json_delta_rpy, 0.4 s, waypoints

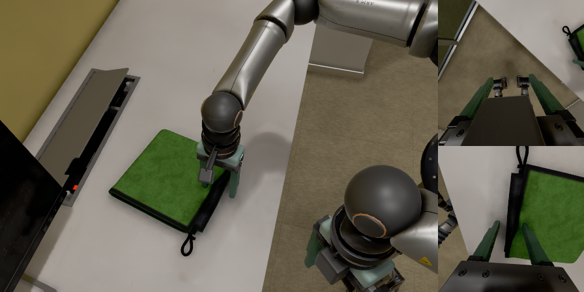R 465 -348 25, 2 0 -100, 59 -80 2, 50. L 473 -31 213, 0 0 -100, 0 -100 0, 80. Camera 708 74 798, -30 -53 -79, -86 50 0

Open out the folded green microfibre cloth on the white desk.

{"right": {"position": {"x": 0.1, "y": -0.1, "z": -1.0}, "rotation": {"roll": 0.2, "pitch": 0.4, "yaw": 0.0}, "grip": 0.50}, "left": {"position": {"x": 0.1, "y": -0.1, "z": 0.0}}}
